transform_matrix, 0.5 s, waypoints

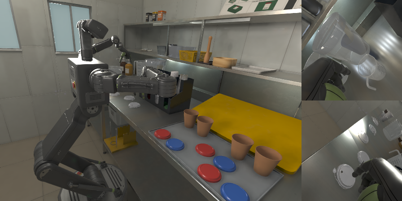R 345 -61 128, 16 2 -99, -14 99 0, 56, tips 15 -2 125, 15 95 125, 6 44 74, -10 40 66, -21 39 60. L 487 451 297, 3 17 -99, -100 9 -1, 69, tips 15 12 123, 15 -101 125, 6 -43 74, -9 -41 66, -21 -39 59. Base. Camera -211 -995 512, 54 76 -36, 83 -56 6
right matrix: -0.976 -0.143 0.163 0.345 -0.141 0.990 0.019 -0.061 -0.164 -0.005 -0.986 0.128; gripper: 0.056; thumb: 0.015 -0.002 0.125; index: 0.015 0.095 0.125; middle: 0.006 0.044 0.074; ring: -0.010 0.040 0.066; little: -0.021 0.039 0.060
left matrix: -0.088 -0.996 0.026 0.487 -0.981 0.091 0.169 0.451 -0.171 -0.010 -0.985 0.297; gripper: 0.069; thumb: 0.015 0.012 0.123; index: 0.015 -0.101 0.125; middle: 0.006 -0.043 0.074; ring: -0.009 -0.041 0.066; little: -0.021 -0.039 0.059
base: 0.000 0.000 0.000

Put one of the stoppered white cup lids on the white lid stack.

right matrix: -0.894 -0.424 0.146 0.373 -0.418 0.906 0.071 0.044 -0.162 0.003 -0.987 0.055; thumb: 0.015 -0.002 0.124
left thumb: 0.015 0.012 0.124; index: 0.015 -0.105 0.124; middle: 0.006 -0.044 0.074; ring: -0.009 -0.040 0.065
